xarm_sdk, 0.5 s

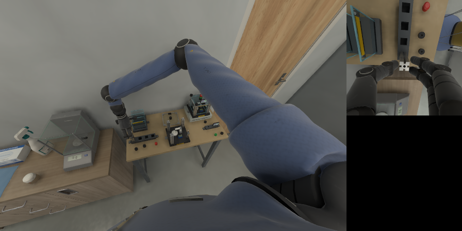R 679 172 121, -6 0 -100, -100 0 6, 27, tips 0 -26 177, 15 24 178, -15 23 179. Base. Head -14 48. Camera 136 -21 857, 64 -16 -75, -25 -97 0
arm.set_servo_cartesian([679.0, 172.2, 120.9, 176.7, -0.2, -89.8])
arm.set_gripper_position(149)
arm.move_thumb(0.0, -25.7, 176.6)
arm.move_index(15.2, 24.4, 178.0)
arm.move_middle(-15.2, 22.8, 178.5)
base.move(0.0, 0.0, 0.0)
head.move(-14.3, 48.0)

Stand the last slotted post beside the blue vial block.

arm.set_servo_cartesian([678.6, 172.4, 117.3, 176.8, -0.1, -89.8])
arm.set_gripper_position(28)
arm.move_thumb(0.0, -17.6, 174.6)
arm.move_index(15.2, 17.6, 176.9)
arm.move_middle(-15.2, 14.6, 176.5)
